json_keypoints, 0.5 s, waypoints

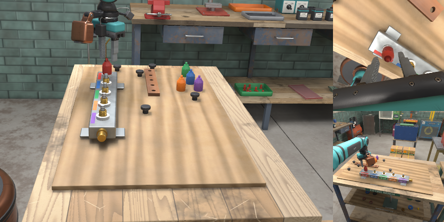R 659 65 129, 0 0 -100, 77 -64 0, 45. Camera 788 -1309 525, 5 92 -40, 100 -4 5
{"arm": {"points": [659.5, 65.3, 249.5, 634.3, 85.8, 129.5, 683.9, 44.0, 129.4]}}

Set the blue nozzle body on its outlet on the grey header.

{"arm": {"points": [751.6, 89.8, 318.1, 718.4, 88.7, 198.3, 783.2, 91.1, 197.9]}}
